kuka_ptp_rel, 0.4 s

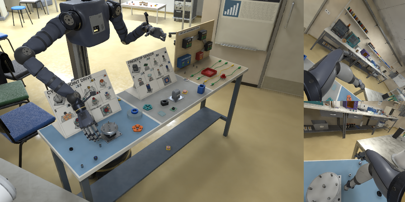R joints 30 77 -77 95 -5 -28 137, 476 -476 113, 31 28 -91, 74 -67 5, 96, tips 15 -12 123, 21 106 124, 4 106 125, -13 107 122, -28 104 102. L joints -9 32 8 138 58 -37 71, 461 166 465, 35 -93 -7, -94 -35 -6, 96, tips 15 12 123, 21 -106 124, 4 -106 125, -13 -107 122, -28 -104 102. Torso joints 935. Base. Camera 1218 -1165 963, -42 72 -56, 86 51 1

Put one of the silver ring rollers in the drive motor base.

R: PTP_REL {A1 -1.44, A2 0.10, A3 0.51, A4 -1.31, A5 3.52, A6 -1.65, A7 3.70}
